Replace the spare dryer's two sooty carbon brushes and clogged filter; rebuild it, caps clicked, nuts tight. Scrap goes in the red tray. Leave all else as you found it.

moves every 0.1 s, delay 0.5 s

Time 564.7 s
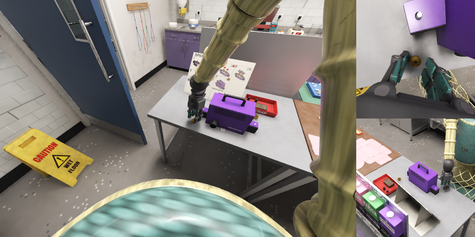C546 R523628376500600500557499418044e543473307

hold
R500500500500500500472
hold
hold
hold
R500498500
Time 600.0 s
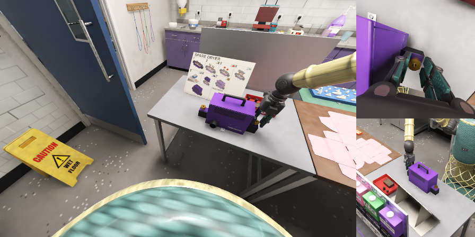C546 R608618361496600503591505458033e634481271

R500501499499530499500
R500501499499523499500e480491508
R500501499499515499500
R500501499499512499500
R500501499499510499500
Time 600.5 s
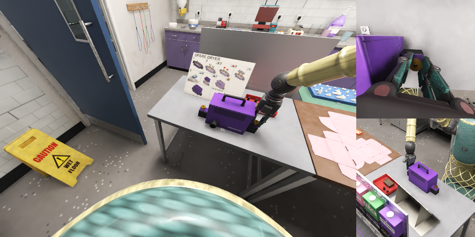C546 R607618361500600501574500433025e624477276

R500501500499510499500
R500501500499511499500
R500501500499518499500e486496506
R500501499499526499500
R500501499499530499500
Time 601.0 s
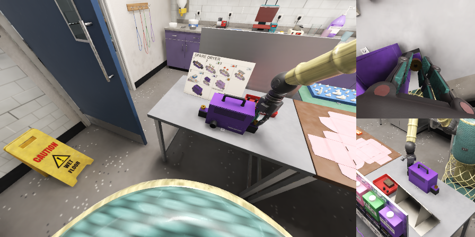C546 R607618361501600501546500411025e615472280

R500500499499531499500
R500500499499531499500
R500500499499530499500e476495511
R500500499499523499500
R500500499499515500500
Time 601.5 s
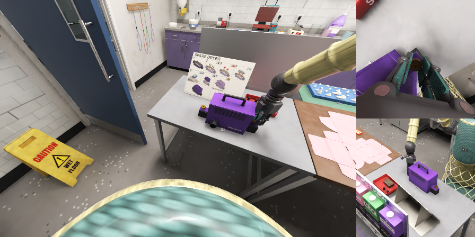C546 R607618361501600500514500401025e608470282

R500500499499512500500
R500500499499511500500
R499500499499511499500
R499500499499511499500
R500500499500511500500
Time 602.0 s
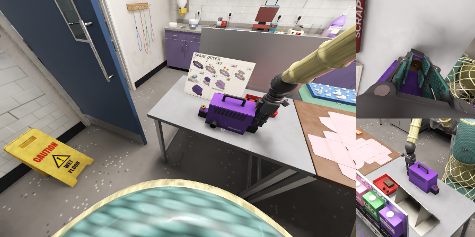C546 R607618361501600500465500406025e596467287

R500500499500511500500
R500500499500511500500
R500500499499511500500
R500500499499512500500
R500500499499512500500
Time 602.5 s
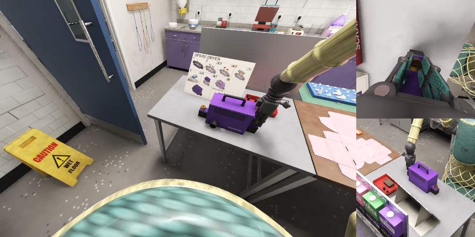C546 R607618361501600499448500415025e591466289

R499500499499512500500e492500503
R500500500500497500500
hold
hold
hold
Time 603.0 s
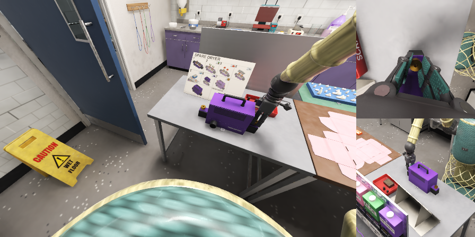C546 R607618361500600499432500426025e587466290

R500500500500499500500
R500500500500499500510
R500500500500499500509
hold
R499499500
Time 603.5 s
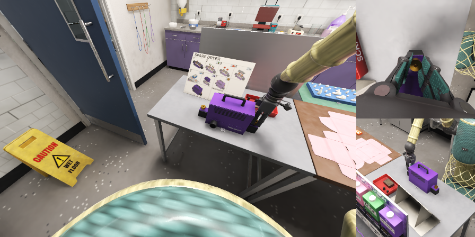C546 R607618361500600500432500426025e587466290

R499495500
R499486500
R500474500
R500462500
R500457500
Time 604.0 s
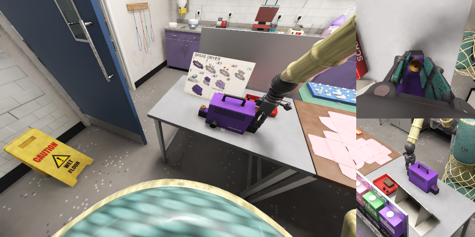C546 R608618361500600500433500426035e587466290

R500457500e494485473
R500463500e496488477
R500473500e496492484
R499484500
R499493501
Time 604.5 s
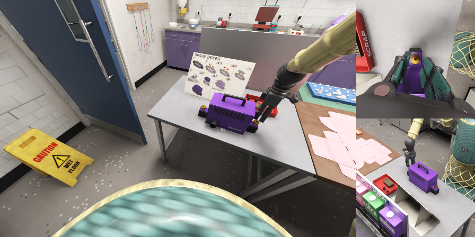C546 R607605361500600500433500426034e585461284

hold
hold
R500500500
R500496498500500500540
R500488495500500500540
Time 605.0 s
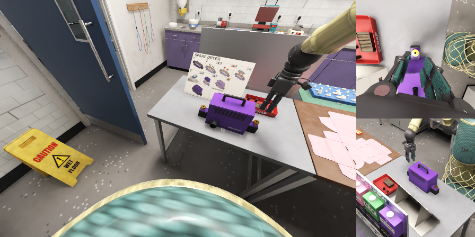C546 R607590361500600500433500426034e582456273

R500479492500500500540
R500469489500500500540
R500465488500500500540e495489471
R500465488e496490471
R500470489500501500500e495492476
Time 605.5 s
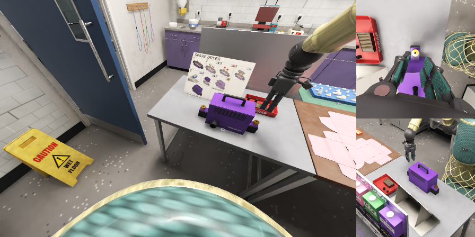C546 R607589361500600500433500426039e581456272

R500478492
R500487496
R500495499
hold
hold
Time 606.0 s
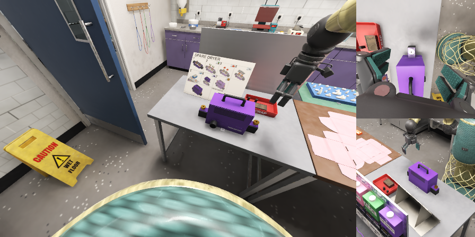C546 R608573355500600500433500426112e579451259

hold
hold
hold
hold
hold
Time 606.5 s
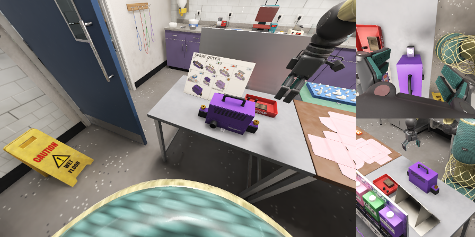C546 R608568353500600500432500426112e577449254

hold
hold
hold
hold
hold
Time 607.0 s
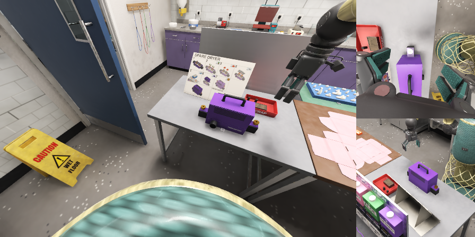C546 R608568353500600500432500426112e577449254

hold
hold
hold
hold
hold
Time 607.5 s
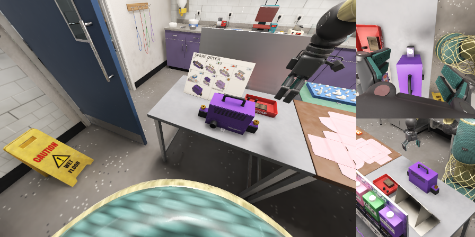C546 R608568353500600500432500426112e577449254

done
